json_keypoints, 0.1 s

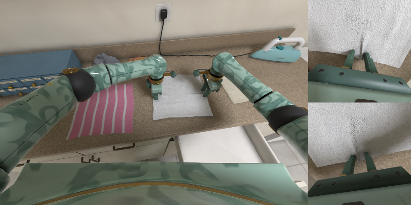R 512 -279 915, 1 1 -100, 100 7 1, 30. L 493 -9 916, 0 0 -100, -100 -6 0, 30. Base. Head 0 58. Camera 104 0 1462, 53 0 -85, 0 -100 0
{"right": {"points": [511.4, -280.1, 1035.3, 487.4, -281.2, 915.1, 537.5, -277.7, 915.5]}, "left": {"points": [493.0, -9.1, 1035.5, 468.6, -10.4, 915.4, 518.3, -7.3, 915.6]}, "base": [0.0, 0.0, 0.000], "head": [-0.001, 1.013]}

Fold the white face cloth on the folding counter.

{"right": {"points": [511.0, -280.1, 1032.8, 486.9, -281.2, 912.6, 536.8, -277.9, 913.0]}, "left": {"points": [493.4, -9.4, 1032.6, 469.1, -10.6, 912.5, 518.6, -7.5, 912.7]}, "base": [0.0, 0.1, 0.000]}
